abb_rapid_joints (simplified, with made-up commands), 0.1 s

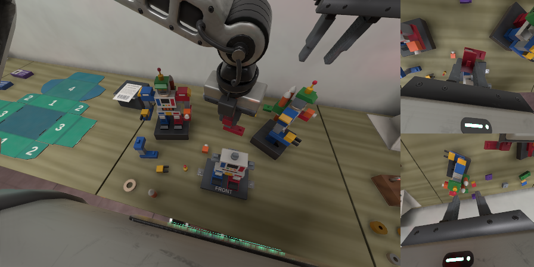R joints 117 40 -87 103 -76 99 -115, 434 -150 332, 21 0 -98, 1 100 0, 37. L joints 120 14 -110 113 -79 66 80, 370 -7 185, 20 -5 -98, -25 -97 0, 25. Torso joints 373. Base. Head 12 54. Camera 112 15 457, 58 12 -81, 21 -98 0
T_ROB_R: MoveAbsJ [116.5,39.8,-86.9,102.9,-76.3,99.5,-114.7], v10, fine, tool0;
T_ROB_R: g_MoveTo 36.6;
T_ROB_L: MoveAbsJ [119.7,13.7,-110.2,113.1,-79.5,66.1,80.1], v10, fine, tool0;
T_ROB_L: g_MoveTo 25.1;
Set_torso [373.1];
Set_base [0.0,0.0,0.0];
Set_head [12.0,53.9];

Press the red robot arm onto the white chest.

T_ROB_L: MoveAbsJ [119.6,12.9,-107.5,113.9,-78.7,66.4,73.3], v150, fine, tool0;
T_ROB_L: g_MoveTo 0.9;
Set_base [-0.2,0.0,0.0];
